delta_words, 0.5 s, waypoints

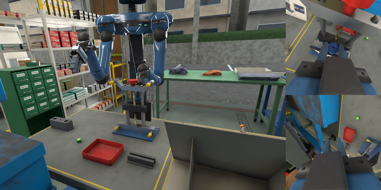R -367 108 815, -10 68 -72, 10 73 68, 22. L -42 294 850, -17 60 -78, -98 -1 20, 34. Base. Camera 1231, -1 31 95, 100 4 0

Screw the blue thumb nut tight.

R left 1 down 1 near 1 tipaway 0 L right 2 down 2 near 2 tipnear 1 cw 51 tipright 2 close 9 B500500500
